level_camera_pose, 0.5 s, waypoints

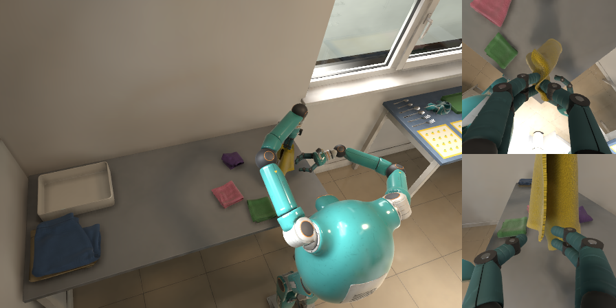R 476 1387 1125, -92 33 -22, -24 -1 97, 38, tips 0 -28 145, 12 27 147, -12 28 147. L 379 1218 1117, -1 100 0, 48 1 88, 0, tips 0 10 145, 12 -6 146, -12 -6 147. Base. Camera 1567, 5 76 65, 100 -7 0
R619847531408533478476499597038t500500500i500500500m500500500 L595804529499600500548501588000t500500500i500500500m500500500 B500500500

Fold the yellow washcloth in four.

R610849529408532478476500597040t500499500i500501500 L595804529499600500547501588000t500471482i500524486m500524486
